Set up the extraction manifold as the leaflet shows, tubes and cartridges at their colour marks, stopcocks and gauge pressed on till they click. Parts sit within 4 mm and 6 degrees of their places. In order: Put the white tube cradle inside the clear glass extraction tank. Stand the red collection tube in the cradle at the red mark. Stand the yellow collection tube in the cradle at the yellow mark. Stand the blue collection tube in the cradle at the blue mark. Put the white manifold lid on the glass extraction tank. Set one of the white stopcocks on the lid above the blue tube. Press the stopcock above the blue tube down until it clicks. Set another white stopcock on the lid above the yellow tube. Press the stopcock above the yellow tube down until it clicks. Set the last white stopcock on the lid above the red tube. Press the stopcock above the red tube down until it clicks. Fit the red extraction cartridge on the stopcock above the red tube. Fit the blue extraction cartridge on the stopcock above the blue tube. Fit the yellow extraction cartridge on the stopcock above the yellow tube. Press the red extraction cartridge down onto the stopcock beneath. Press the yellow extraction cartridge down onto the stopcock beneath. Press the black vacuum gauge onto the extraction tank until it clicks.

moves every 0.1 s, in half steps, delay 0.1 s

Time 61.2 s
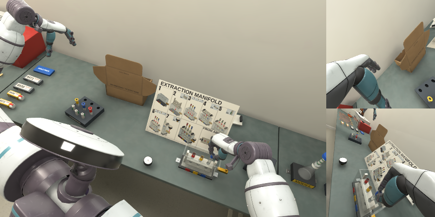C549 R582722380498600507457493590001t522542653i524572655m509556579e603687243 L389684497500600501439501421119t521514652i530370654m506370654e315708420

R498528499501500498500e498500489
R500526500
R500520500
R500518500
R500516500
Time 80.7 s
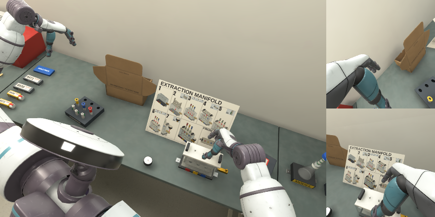C549 R573711383459590515534499594059t522503653i521613655m509554593e602684238 L389684497500600501439501421119t521514652i530370654m506370654e315708420

hold
R500498500 L500498500
R500490500e500498500 L500490500e502492501
R500478500e501496503 L498478499e502482501
R501468498e500492504 L499466497e500472500
R501460498e500488504 L501460498e500462500
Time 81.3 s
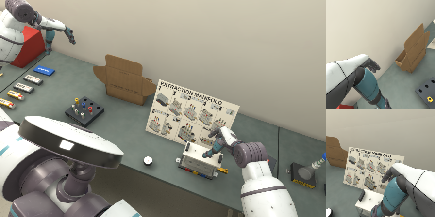C549 R573707383459590516534499594059t522503653i521613655m509554593e602684238 L389680497500600501439501421119t521514652i530370654m506370654e315706420

R500452500e498480506 L500452500e498454499
R499446502e500476507 L500446500e498446499
R499448502e498474506 L500448500501500498500e497448498
R500452500501500498500e500472504 L500452500e497452498
R500462500e499476502 L500462500e498462499
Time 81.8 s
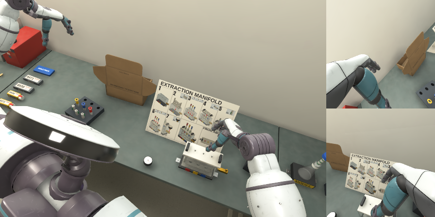C549 R573693383459590516534499594059t522503653i521613655m509554593e601678240 L389666497501600501439501421119t521513652i530370654m506370654e315693420

R500466500e498480503 L500464500e500464500
R500462500e498474503 L500462500e498460499
R500464500e498472503 L500464500e498462499
R500466500e498476503 L500466500e498464499
R500464500e498474503 L500462500e498462499
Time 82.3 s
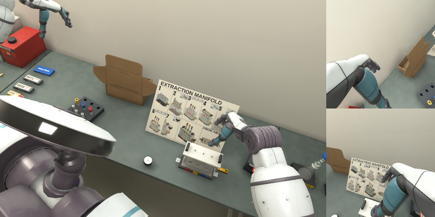C549 R573683383460590516534498594059t522503653i521613655m509554593e601671241 L389656497501600501439501421119t521514652i530370654m506370654e314682420

R500462500e498474503 L500462500e498462499
R500462500e498474503 L500462500e499462497
R500456500e497470505 L500456500e498456496
R500454500e498466503 L498456499e498452496
R500458500e496468502 L498458499e496456495
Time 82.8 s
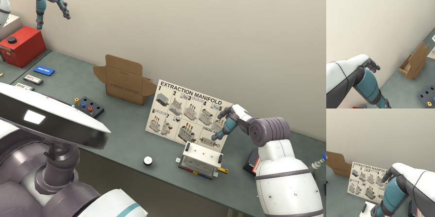C549 R573671383460590516534498594059t522503653i521613655m509554593e600664242 L389645497501600501439502421119t521513652i530370654m506370654e314670419

R500458500e496468502 L500460500e496456495
R500458500e496468502 L500456500e496454495
R500460500e495472504 L500460500e496456495
R500460500e493472503 L500460500e496454495
R500464500e492470502 L502462501e495454492
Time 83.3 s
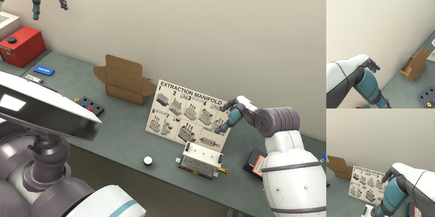C549 R573660383460590516534498594059t522503653i521613655m509554593e599655243 L389634497501600501439501421119t521514652i530370654m506370654e313658418

R500472500e490472501 L502468501e495458492
R499484502e490480501 L502482501e497470493
R499496502499500502500e494498506 L502496501499500502500e499486497
R501504503e497512508 L502504504
hold
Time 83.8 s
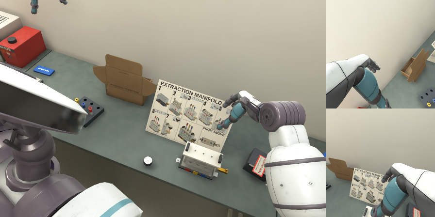C549 R573656383459590516534499594059t522503653i521613655m509554593e597650243 L389629497500600501439500421119t521514652i530370654m506370654e312648416

L500494500
hold
hold
hold
Le492486495
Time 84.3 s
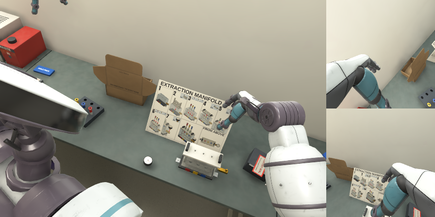C549 R573655383459590516534499594059t522503653i521613655m509554593e597651244 L389628497500600501439501421119t521514652i530370654m506370654e312648416

L499500502e483476486
Le484474488
Le488480490
Le489484491
Le491484492
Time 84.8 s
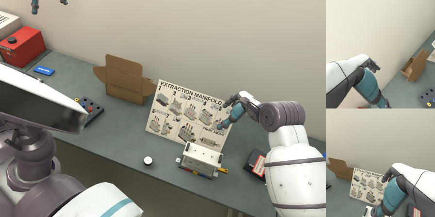C549 R573655383459590516534499594059t522503653i521613655m509554593e597652244 L389629497500600501439500421119t521513652i530370654m506370654e309643414

L500498500e493486493
Le493490493
L498498499
Le493492493
hold
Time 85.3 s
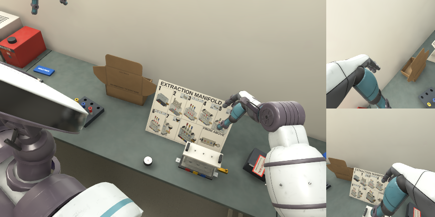C549 R573655383459590516534499594059t522503653i521613655m509554593e597651244 L389629497500600501439501421119t521514652i530370654m506370654e307640412

Le493490493
hold
Le497490498
hold
Le497492498
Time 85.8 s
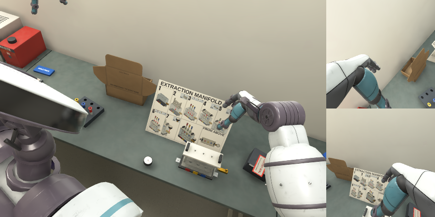C549 R573655383459590516534499594059t522503653i521613655m509554593e597651244 L389629497500600501438500421119t521514652i530370654m506370654e306637411

L497498501
Le493492496
hold
hold
Le495492497
